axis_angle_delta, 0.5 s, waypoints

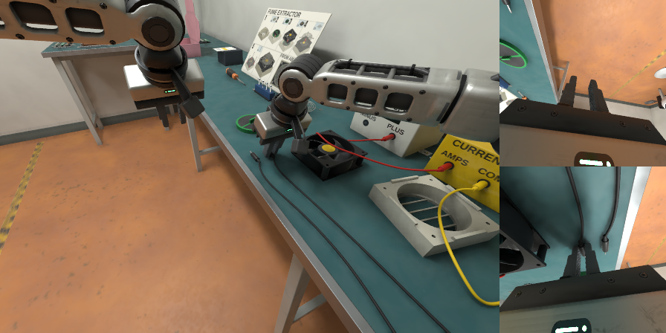R 563 2 15, 32 20 -93, -53 85 0, 10. L 507 203 119, 43 25 -87, -51 86 0, 24. Base. Head 6 39. Camera 125 9 318, 77 8 -63, 10 -99 0

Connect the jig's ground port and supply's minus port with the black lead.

right position: -0.5 -2.0 5.9; rotation: -0.02 -0.01 -1.00 3.4; gripper: 0.0
left position: 1.1 -5.6 -1.0; rotation: -0.02 0.04 1.00 0.5
